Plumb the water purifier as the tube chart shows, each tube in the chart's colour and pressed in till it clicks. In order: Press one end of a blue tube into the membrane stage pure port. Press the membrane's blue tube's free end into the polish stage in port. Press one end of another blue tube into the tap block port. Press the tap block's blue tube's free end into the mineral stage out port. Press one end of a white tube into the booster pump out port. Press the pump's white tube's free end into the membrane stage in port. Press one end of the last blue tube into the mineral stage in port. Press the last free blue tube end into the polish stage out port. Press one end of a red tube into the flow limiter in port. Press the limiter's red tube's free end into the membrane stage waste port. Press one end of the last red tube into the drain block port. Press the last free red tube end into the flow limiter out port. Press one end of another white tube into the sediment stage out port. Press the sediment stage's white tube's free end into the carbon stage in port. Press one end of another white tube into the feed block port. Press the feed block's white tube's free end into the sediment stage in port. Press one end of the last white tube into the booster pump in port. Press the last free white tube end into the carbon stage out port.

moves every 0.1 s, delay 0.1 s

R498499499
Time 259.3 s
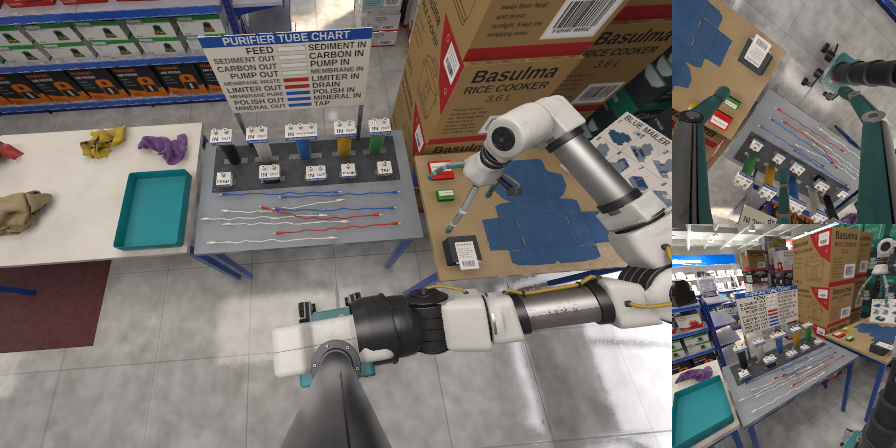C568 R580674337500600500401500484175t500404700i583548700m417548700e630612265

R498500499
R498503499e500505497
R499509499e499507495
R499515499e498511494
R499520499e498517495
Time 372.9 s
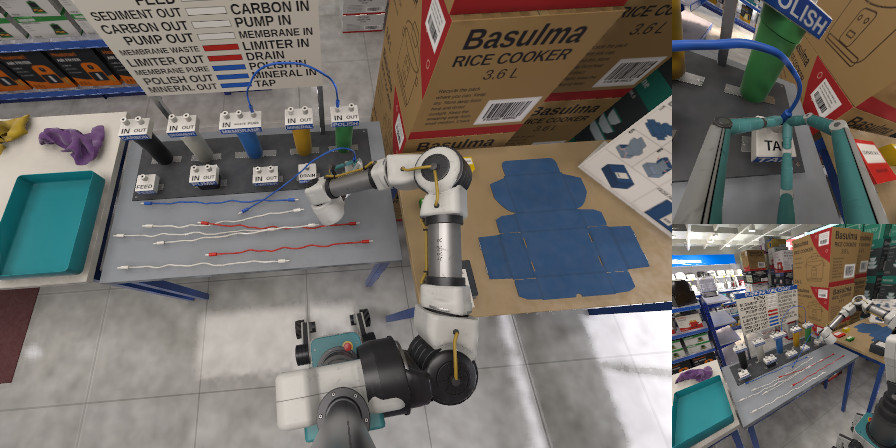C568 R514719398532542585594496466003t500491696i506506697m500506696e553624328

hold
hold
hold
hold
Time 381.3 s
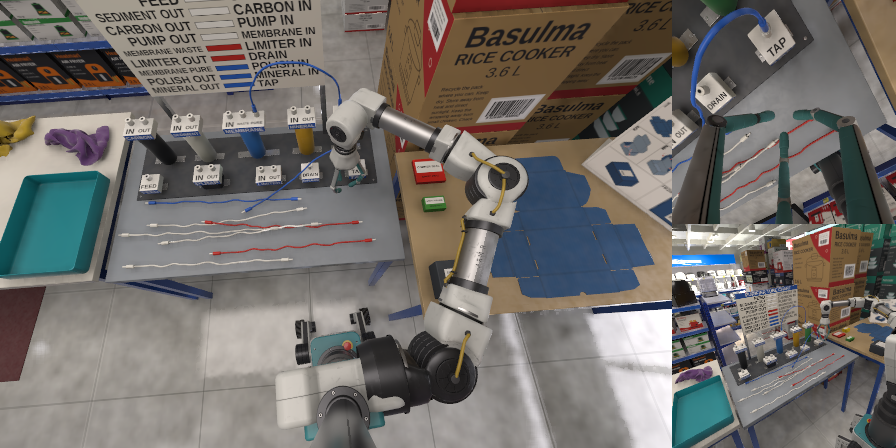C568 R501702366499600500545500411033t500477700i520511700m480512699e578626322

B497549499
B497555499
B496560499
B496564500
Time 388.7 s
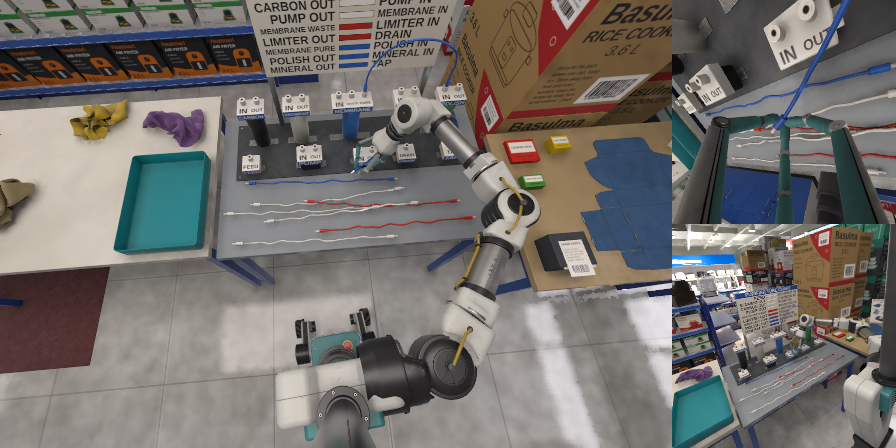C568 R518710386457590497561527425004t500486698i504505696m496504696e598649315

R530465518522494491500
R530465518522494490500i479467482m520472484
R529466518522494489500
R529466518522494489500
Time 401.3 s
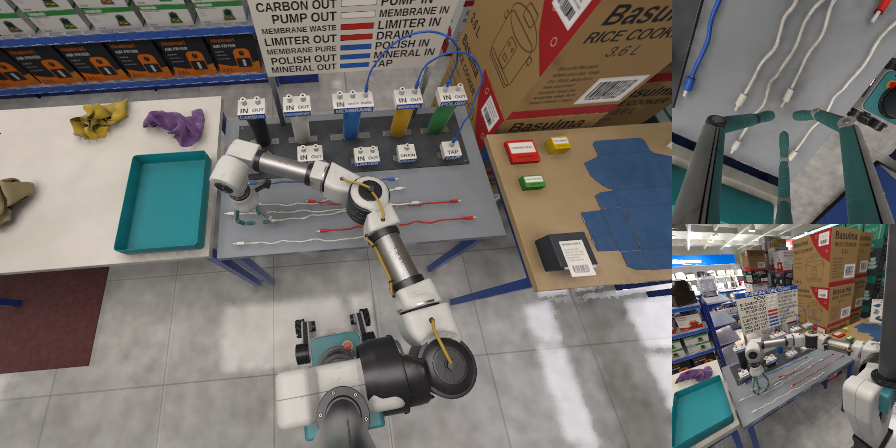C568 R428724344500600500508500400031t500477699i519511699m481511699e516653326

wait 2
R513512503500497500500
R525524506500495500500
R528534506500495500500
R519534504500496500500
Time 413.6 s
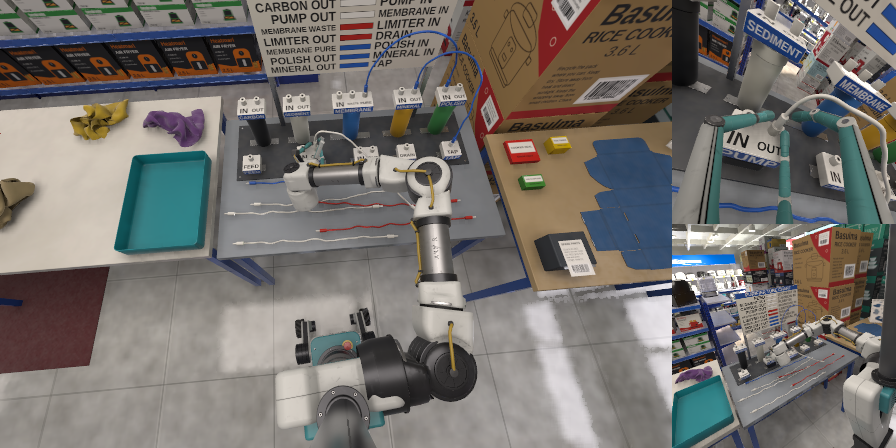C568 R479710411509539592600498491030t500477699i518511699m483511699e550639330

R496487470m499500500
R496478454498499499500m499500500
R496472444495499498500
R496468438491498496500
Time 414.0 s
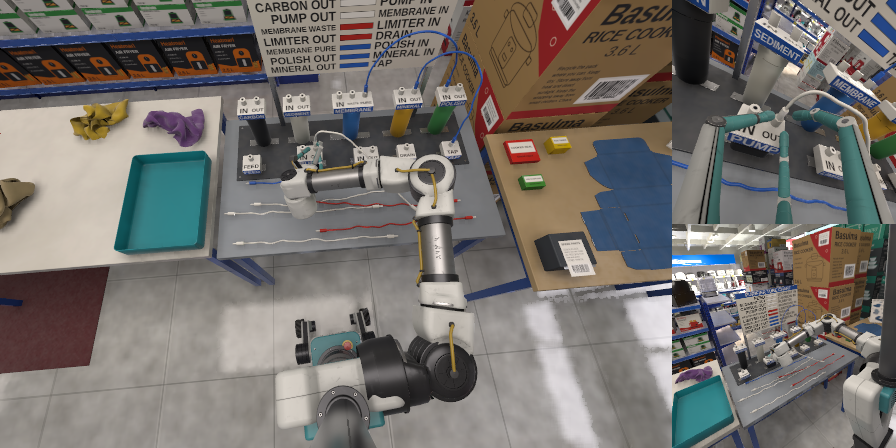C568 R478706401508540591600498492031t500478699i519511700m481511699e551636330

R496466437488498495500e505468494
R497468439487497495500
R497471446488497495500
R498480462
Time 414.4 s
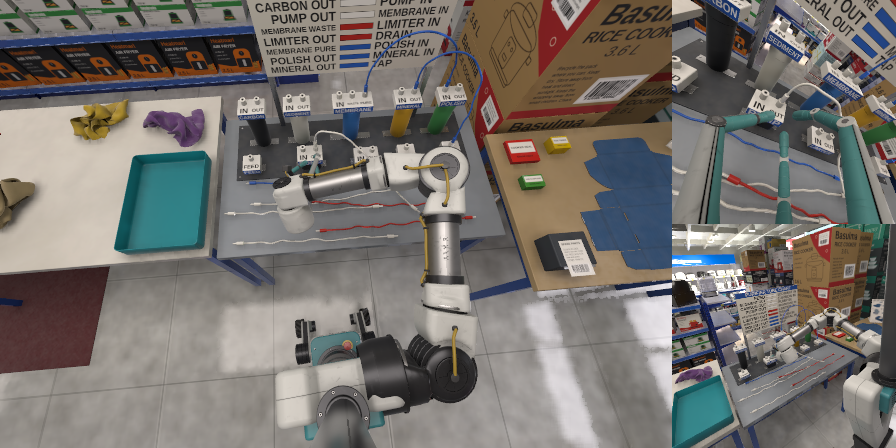C568 R476696381508551586600492496031t500478699i519511700m481511699e553626329

R499489480495499498500
R499496492498500499500
hold
hold
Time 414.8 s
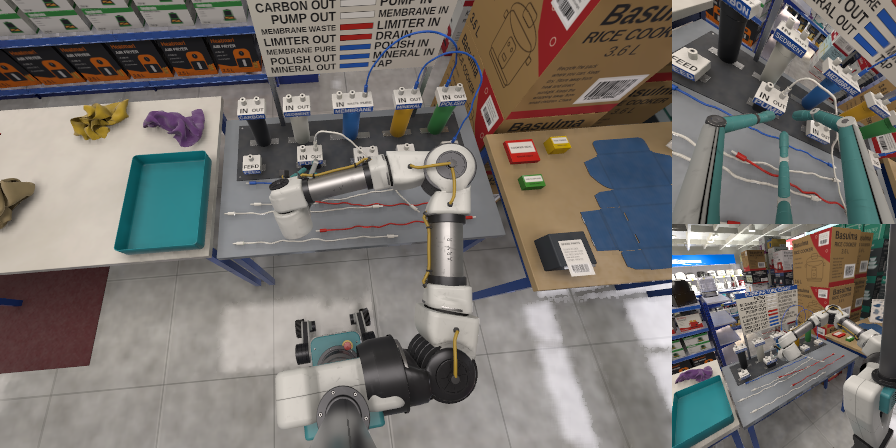C568 R476693374508555583599490498031t500478699i519511700m481511699e553622327

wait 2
R500499499
R505500501499500498500
R515503505496501495500
R528506509493501492500
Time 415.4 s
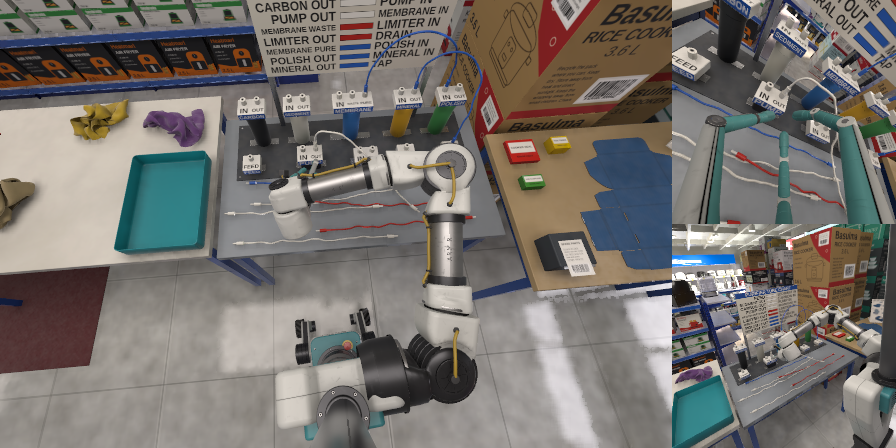C568 R477693374508556583599489498031t500478699i519511700m481511699e554622327

R542510512490501488500
R556513513486501486500e541507495
R567516513483501484500
R577519511479500483500
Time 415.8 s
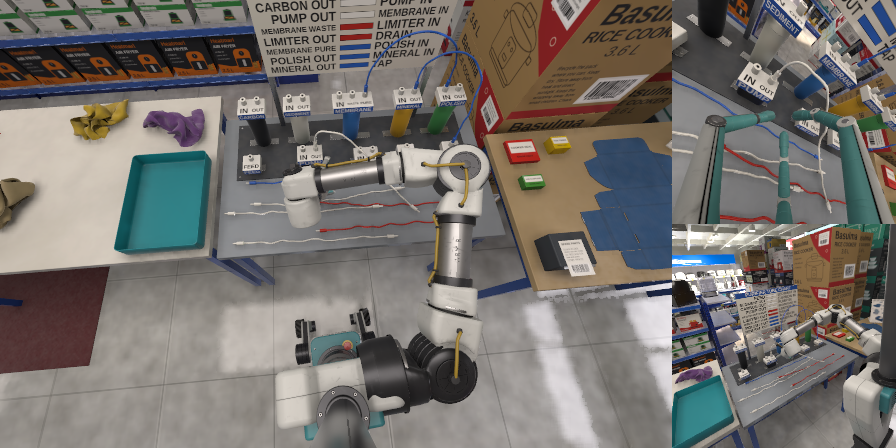C568 R489696377516562577597477498031t500478699i519511700m481511699e562622326

R584522507475498484500
R589523502472497486500
R592524496470495489500
R591525489469493493500
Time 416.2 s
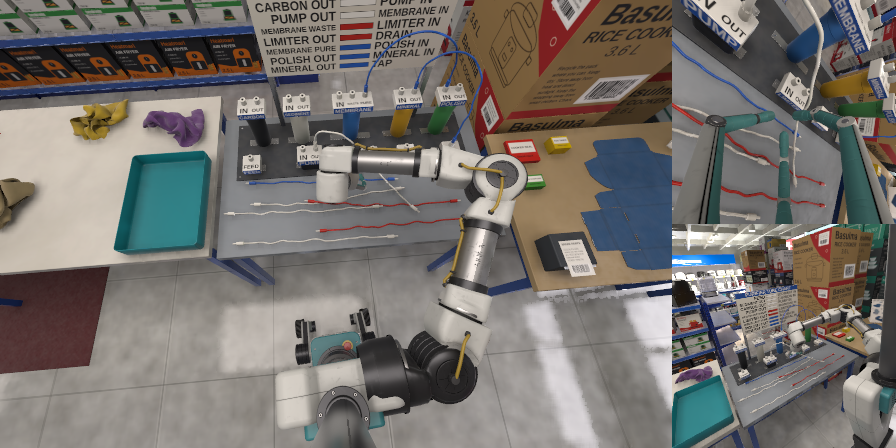C568 R517704379528576558592461508031t500478699i519511700m481511699e581625321

R587524483469491497500
R582523478470490501500e563518460
R575521476472489505500e557516458
R568519474476489508500e551517457
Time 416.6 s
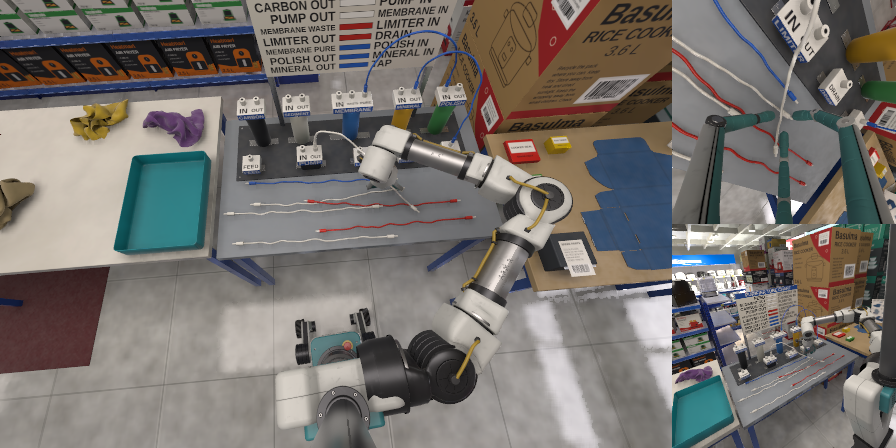C568 R546714373528591531588463530031t500478699i519511700m481511699e603630310

R559516474479489511500e547518456
R551514474483490512500e541516457
R543512476487491513500
R535509480491493512500
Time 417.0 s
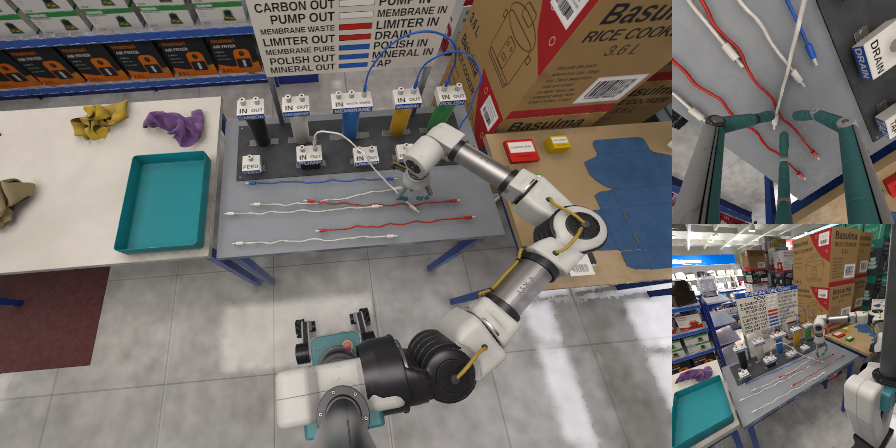C568 R566721363515598509586483548031t500478699i519511700m481511699e619636296

R527507483493494510500
R518504487496496507500
R511502492497497504500
hold
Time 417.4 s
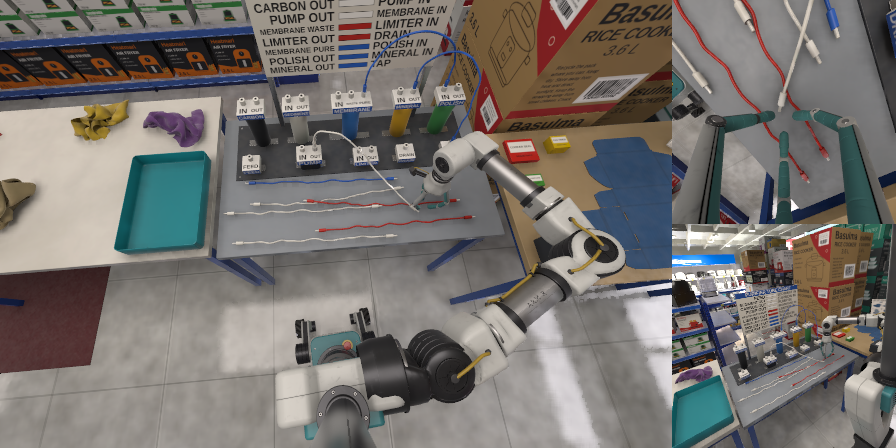C568 R575725357502600501583498555031t500478699i519511700m481511699e626640285

hold
hold
R498499499501499501500
R496501501502496502500
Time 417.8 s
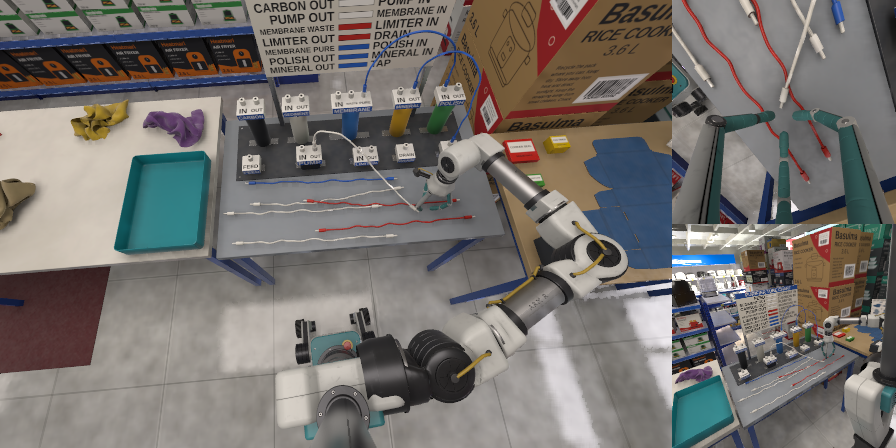C568 R576725356500600500582500557031t500478699i519511700m481511699e627641284

R492504503503491503500
R489507505504487504500
R487510507505484505500
R486512507506483505500
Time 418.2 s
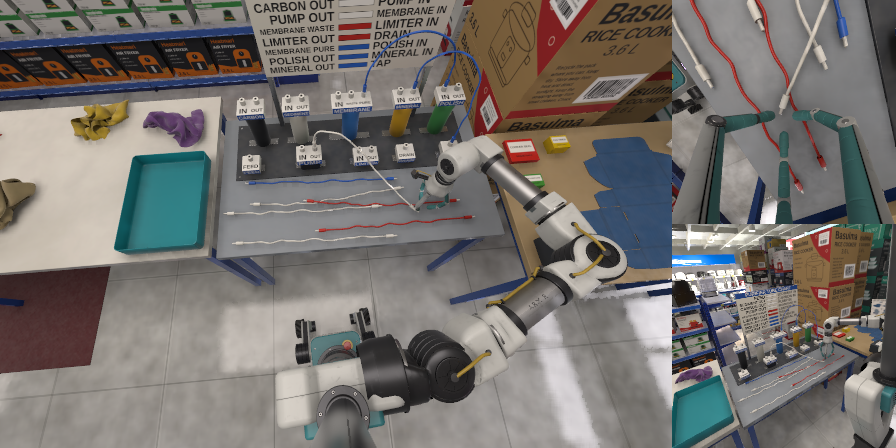C568 R574727358497600503576501565031t500478699i519511700m481511699e628641284

R487514507506484505500
R490517504505488504500
R494519502e499503502
R497515500e499501502
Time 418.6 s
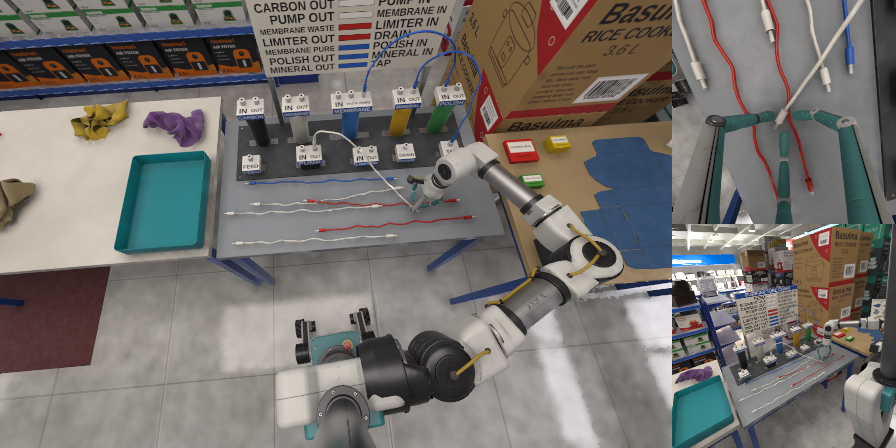C568 R570732361490599508564500577031t500478699i519511700m481511699e628643284

Re499501502
R499501499
hold
hold
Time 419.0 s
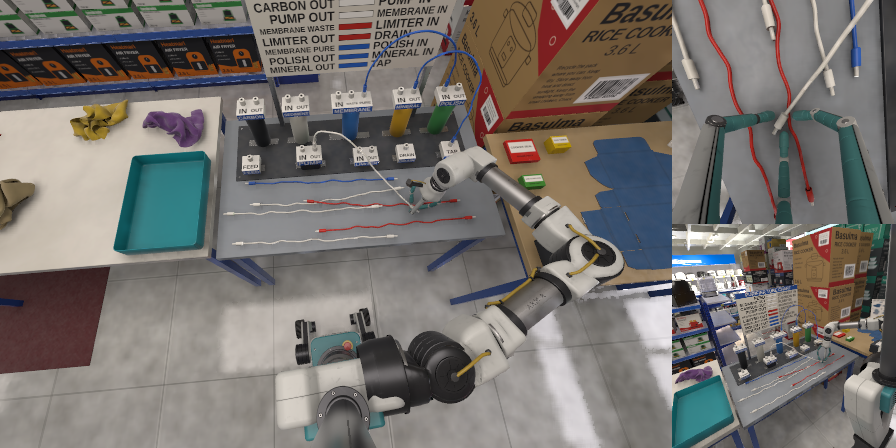C568 R569735360490599508563500578031t500478699i519511700m481511699e628643283

hold
R498497500496500494500t500502500i497499500m502499500
R496496500492500490500t500504500i496497500m504498500
R495495501492500490500i496497500
Rt500504500i496497500m504498500
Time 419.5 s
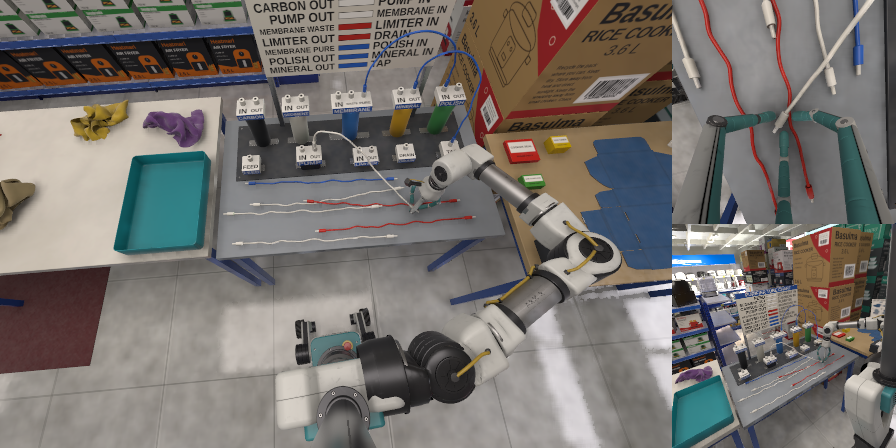C568 R569734360494600505563500578027t500480699i516510700m483510699e625642287

Rt500504500m503498500
Rt500500501i499500500m499500500
R497499496500503500500t500507498i489494496m510494497
R495499493500507500500t500502500i499500500m501499500
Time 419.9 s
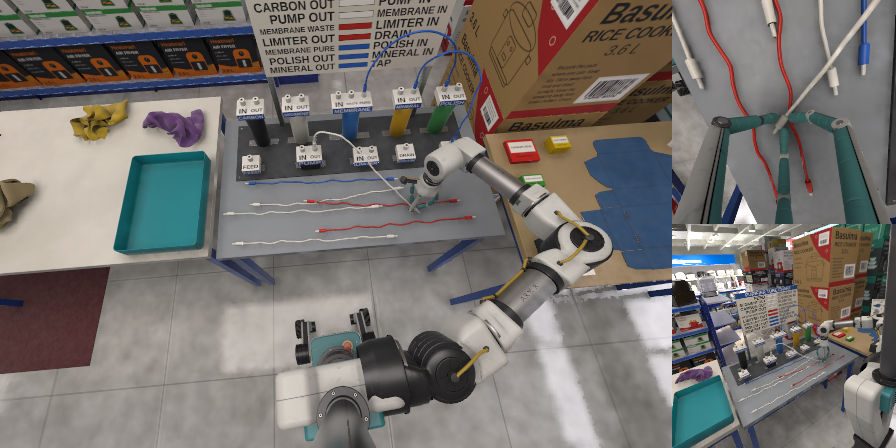C568 R569734360499600500563500577018t500484699i513507700m486508699e623641291

R493499490500510500500t500507498i493496498m507496498
R492499490500511500500t500498501i505503502m496502502
R494499492
hold
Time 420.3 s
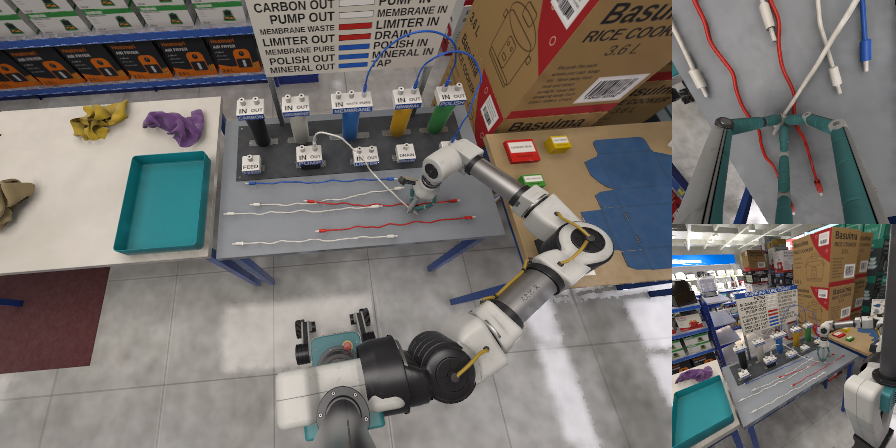C568 R568734358499600500570500571006t500489698i507504698m492505698e623641290

hold
hold
hold
R499498499t500495500i505503500m496502500
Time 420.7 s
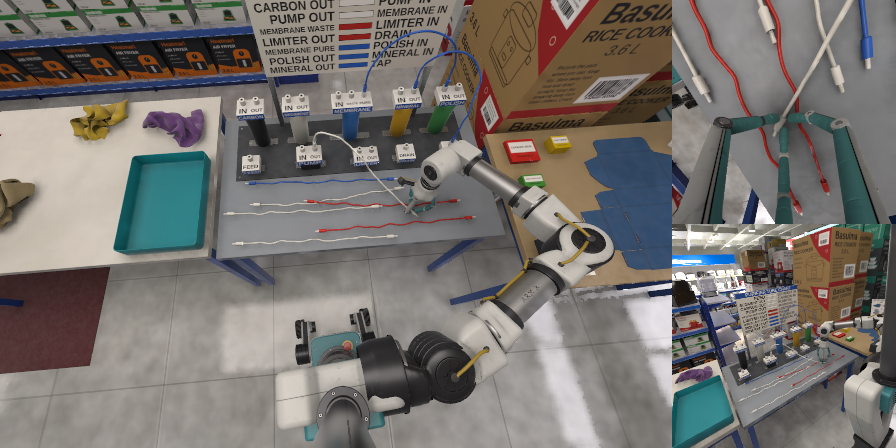C568 R567734357499600500573500569015t500486699i512507699m488507700e623641290

Rt500491500i508504500m493504500
Rt500493500i507504500
hold
hold
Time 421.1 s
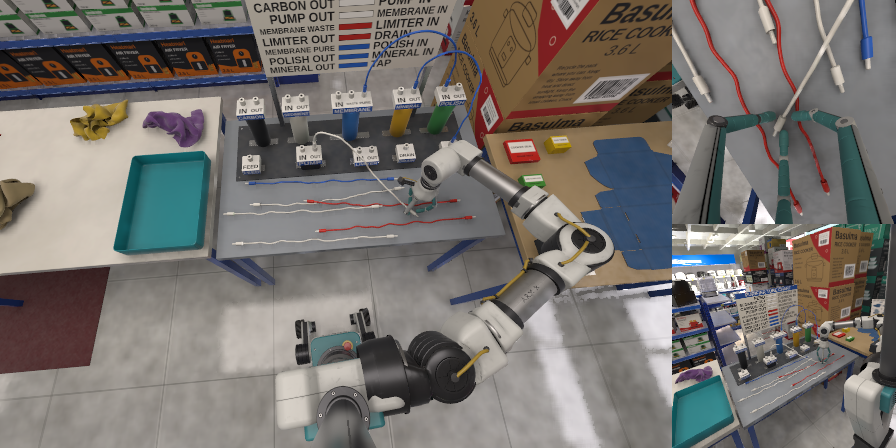C568 R567734357499600500573500569029t500478699i518510699m482510700e623641290

hold
R499501499
R500506499
R500509500
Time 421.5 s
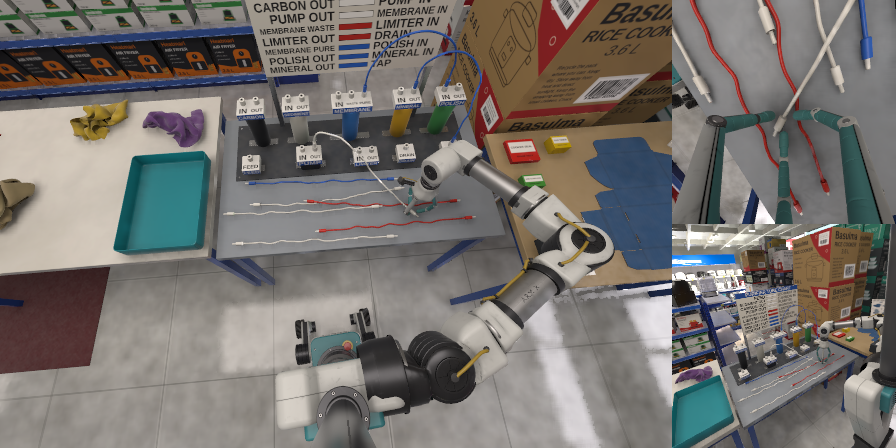C568 R567734357499600500572500569031t500478699i520511699m481511700e623641290

hold
hold
R500503498
Ri502501502
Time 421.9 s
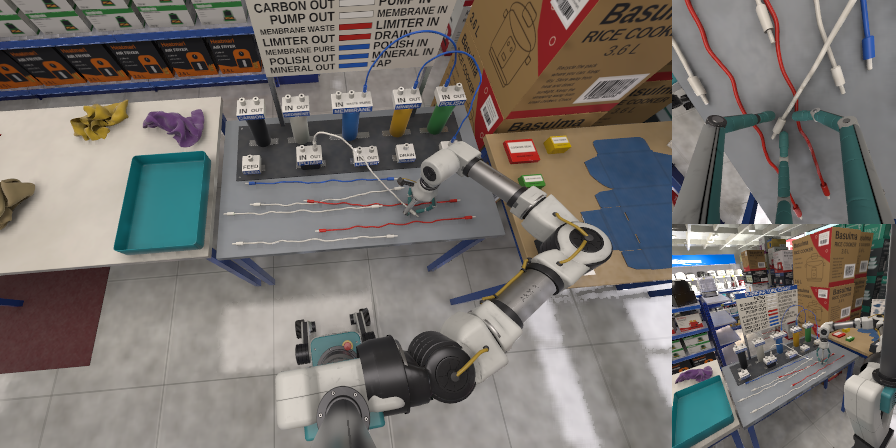C568 R567736358499600501572500569030t500478699i518511698m481511700e623642291

hold
R500502498
R501494498
R503484497499500499500i503501503
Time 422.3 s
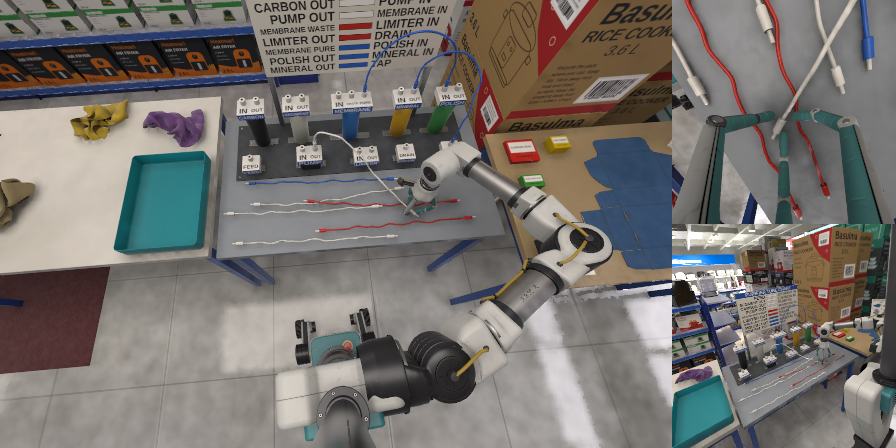C568 R567736358499600501573500569030t500478699i518511698m481511700e624642291

R511475492499498499500i503502502
R520470485500496499500i500501500
R524475482499495499500i498499499
R522482484499496499500
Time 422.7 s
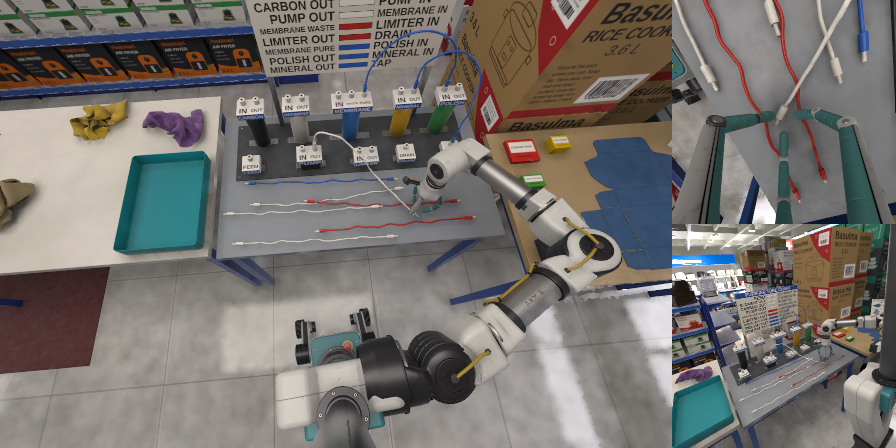C568 R571728354500600500571500571032t500478699i521512701m481511700e626641287

R514489490499497499500i499499499
hold
hold
hold
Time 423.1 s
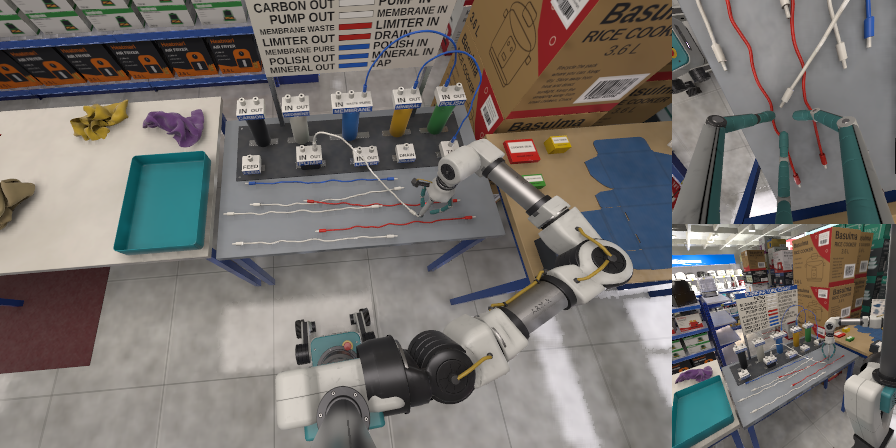C568 R576725351500600500568500573031t500478699i519511699m481511700e629641281

hold
R486510506500499500500m501500500e493497512
R475521512t500507498i490494497m510494497e486498523
R474530513501498500500t500502500i498499500m502499500e483501527
R482531509t500506498i492495497m509495497
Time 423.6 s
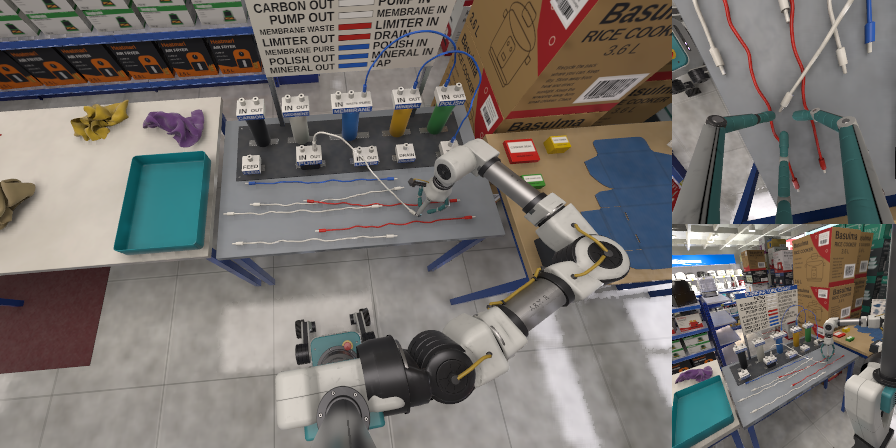C568 R573728354500600500568500574027t500479699i517510699m483510699e627640285

R491522503t500498501i503502501m496502501
Ri503502501m497502501
hold
R499500499
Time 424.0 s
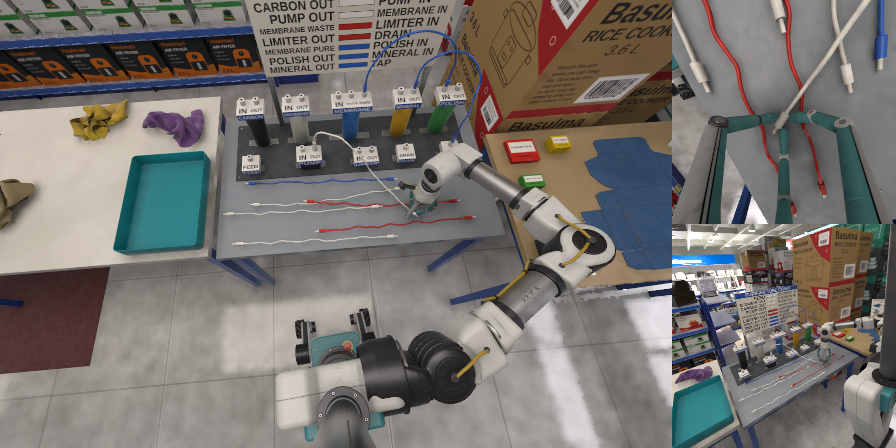C568 R569736355501600500567500574023t500481699i515509698m485509699e624641289

hold
hold
Rt500500501m499501501
hold
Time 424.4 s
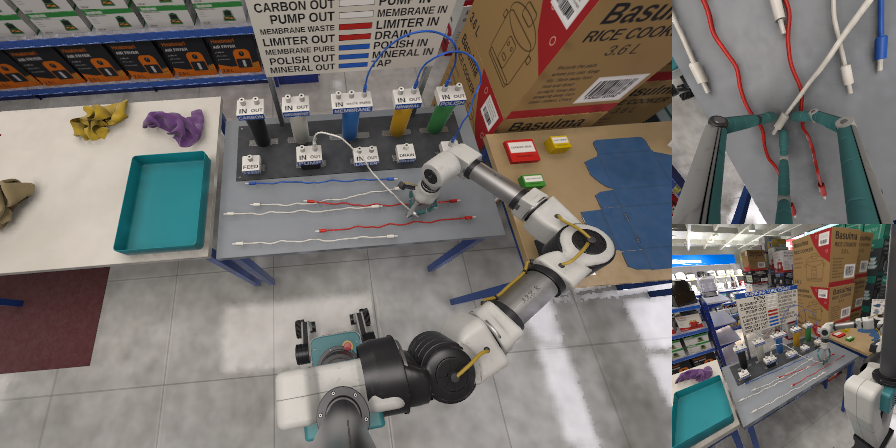C568 R569736356500600500567499574025t500481699i516510699m484509699e624641289

Rt500504501i497498501m503498501
Rt500505500m504498500
Rt500506500i496498500m505497500
Rt500506500i495497500m505497500
Rt500502499i497499499m502499499
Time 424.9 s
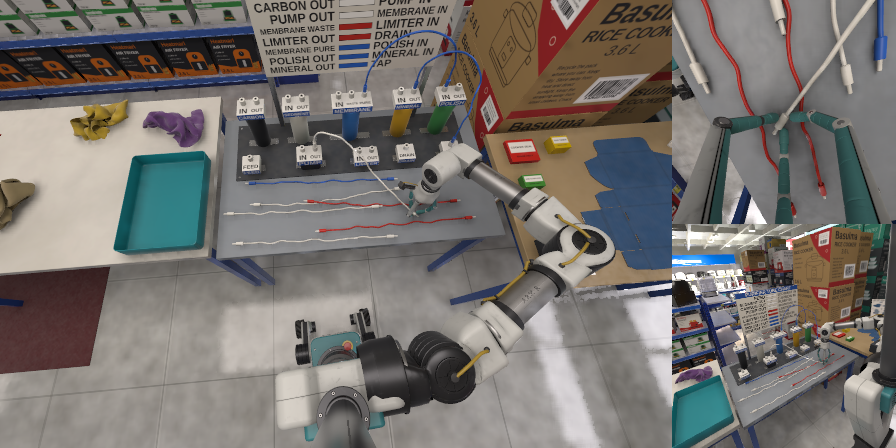C568 R569736356500600500567500574019t500485700i514508700m486508700e624641289

Rt500509497i490493496m510493496
Rt500516493i482488491m518488491
Rt500521492i477485489m521486490
R496499499498500498500t500521492i485486492m515487492
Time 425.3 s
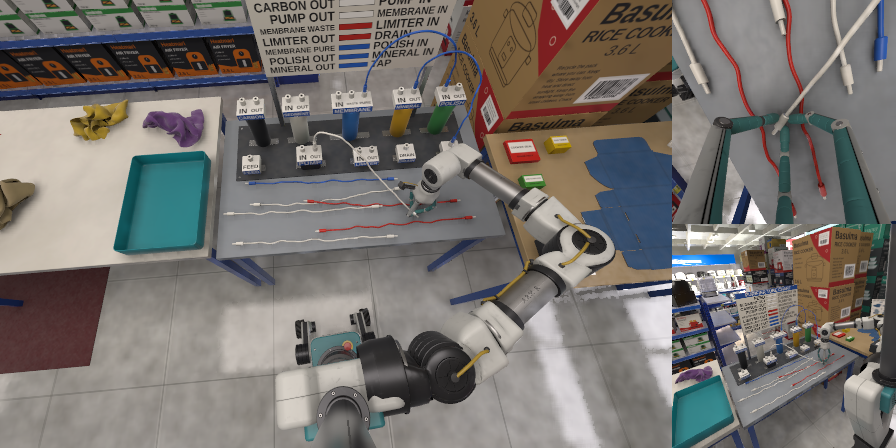C568 R568736356500600500567500574009t500486699i507507698m493507698e624641289

R490497498494500493500t500520493i484487492m517487492
R483497498490500489500
R478497497488500486500m517486491
R478499497487500485500
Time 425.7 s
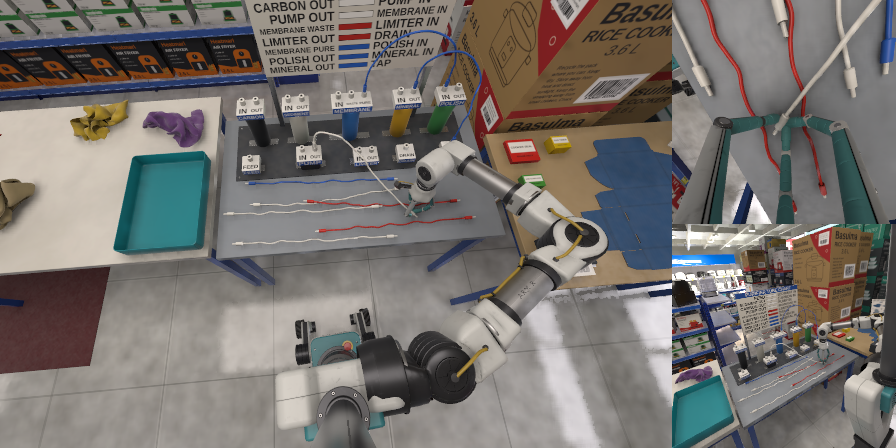C568 R566736355506600495567500574007t500487699i504507697m495507697e620640295

R481500498486500484500
R486502500486500484500
R491503501486500484500
R494503501487500485500
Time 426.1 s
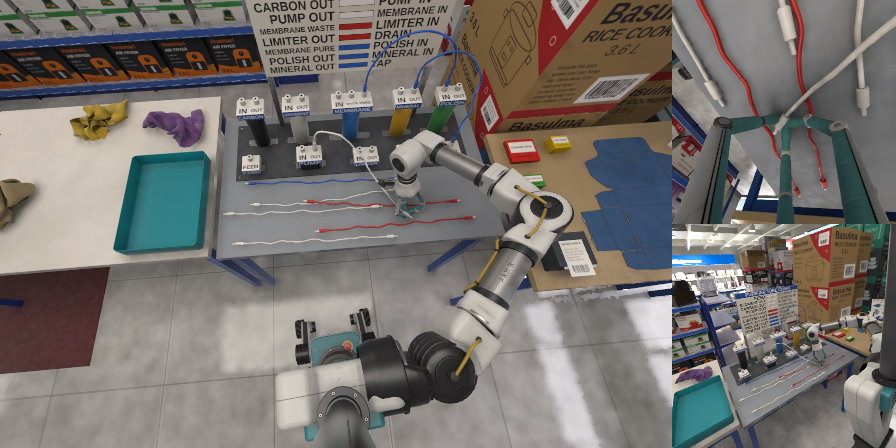C568 R562736354523595479567500574006t500487699i504507697m495507697e605639309

R495504501487500485500
R496504501487500485500
R496504502487500485500i485485492
R497504501489500487500
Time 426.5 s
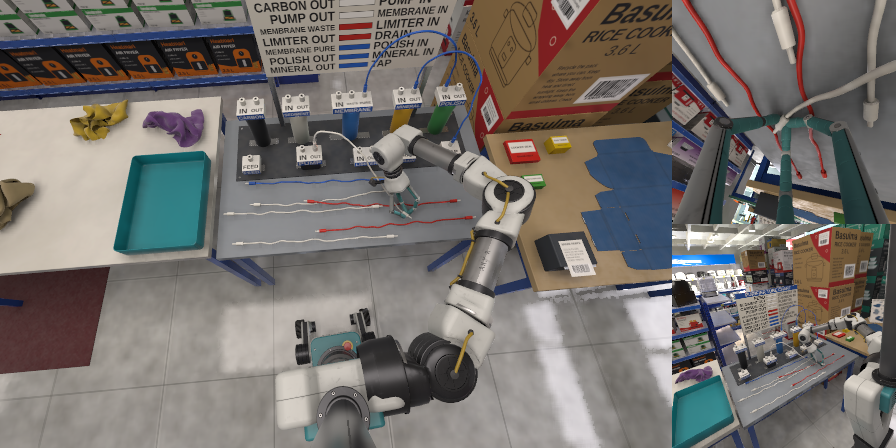C568 R561736354538585465567500574007t500487699i504507697m495507697e591641319

hold
hold
hold
R501501498
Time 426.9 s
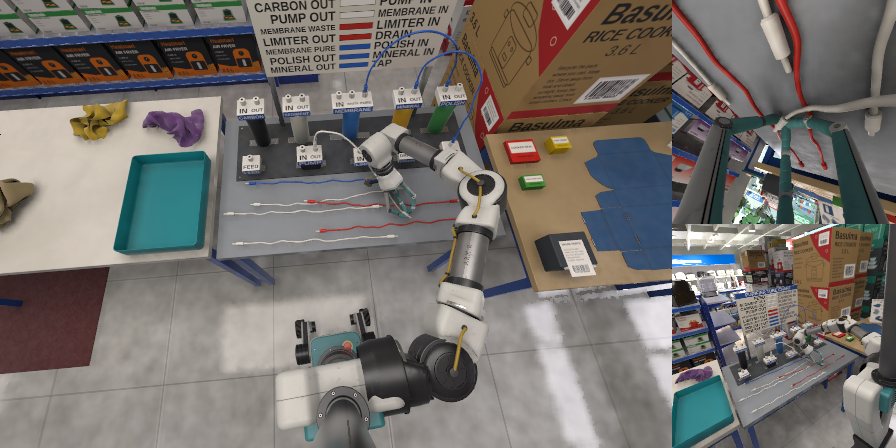C568 R561736354547577457567500574006t500487699i503507696m495507697e582643324

hold
R501498498t500524491i481483489m522484488
R501484498503500501500t500535483i467476478m536476477e507488496
R501467498508501502500t500538481i464474475m539474474
R497449500514502503500
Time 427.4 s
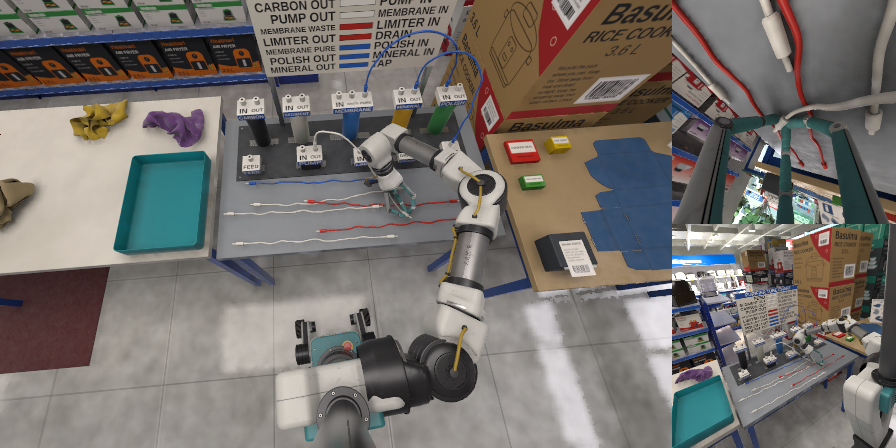C568 R561736353547577458567499574006t500487698i503507696m495506697e582642323

R492441504518503504500t500537482i464473475
R483445513520504505500
R477453520522505506500
R472460525522505507500
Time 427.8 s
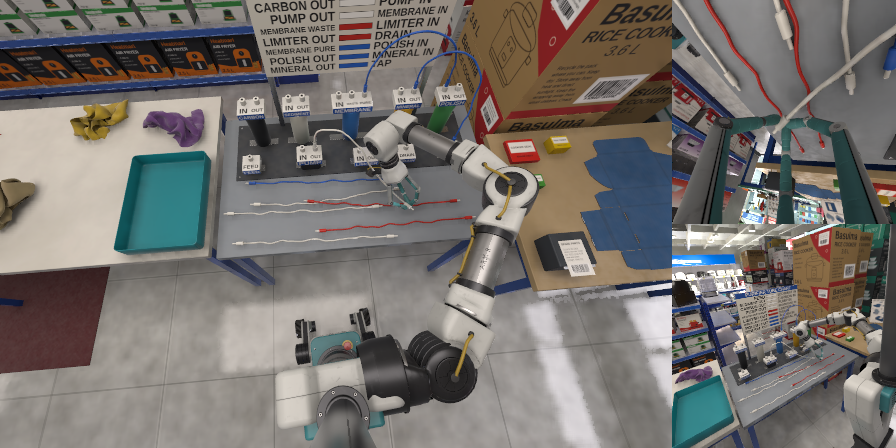C568 R559720357543586472569489571005t500488698i502507696m495507697e590631318

R470463527522505507500
R468464528522504507500e499480495
R468466529523504507500e498480496
R468466529523505508500
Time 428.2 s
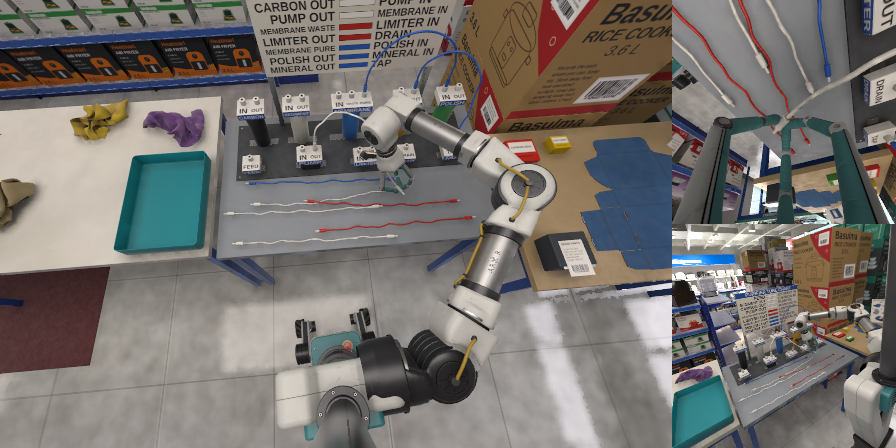C568 R549708367535593492574477563005t500488698i502507696m495507697e591624316

R469466528523505509500
R469466528522505510500
R469467528522504510500
R469468528522504510500
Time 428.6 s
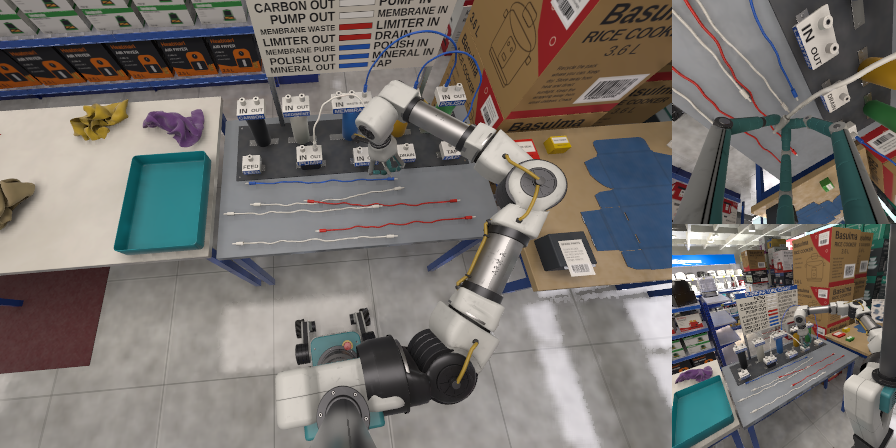C568 R538697379526595515580470551005t500488698i502507696m495507697e590618314

R469467528522504510500
R469468528521505511500
R468468528521504511500
R469469529521504512500
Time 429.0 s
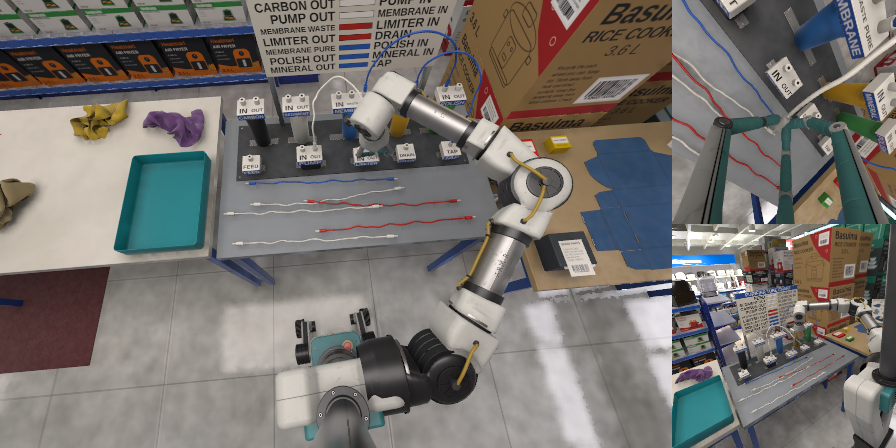C568 R528687390517591537586468539005t500488698i502507696m495507697e590614314

R468468529522504512500
R469469529521504513500e495494500
R469470529521503513500
R470472531521503513500
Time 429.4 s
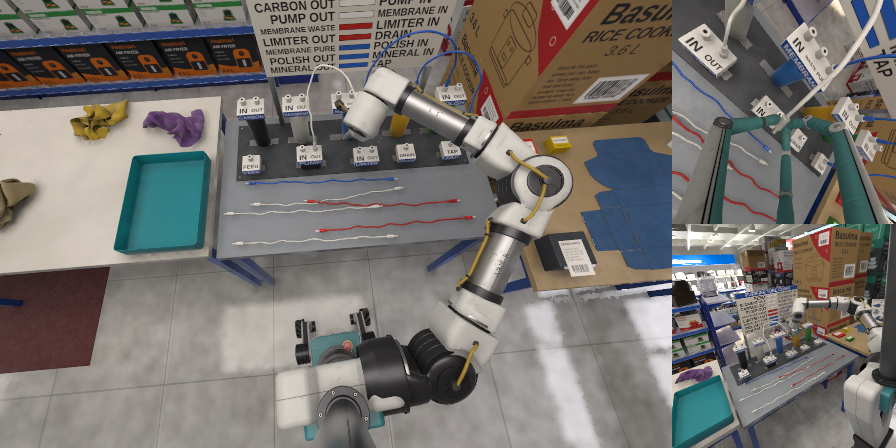C568 R517676402508581557592472527005t500488698i502507696m495507697e588612314

R471475533521503513500
R474481539521502513500
R478488545520502514500
R483496552520502514500
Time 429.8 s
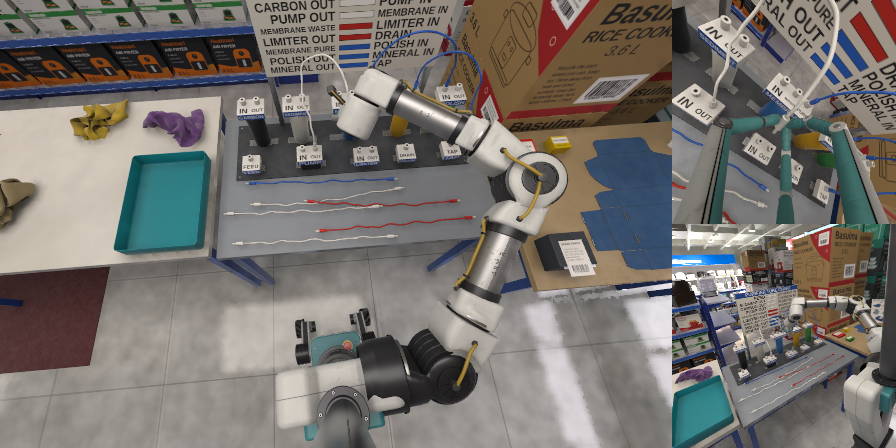C568 R507667414499566575596481518005t500488698i502507696m495507697e585612315

R487502558520501515500
R489508559520501514500e488528515
R492511556518500513500e486529515
R494514539513500509500
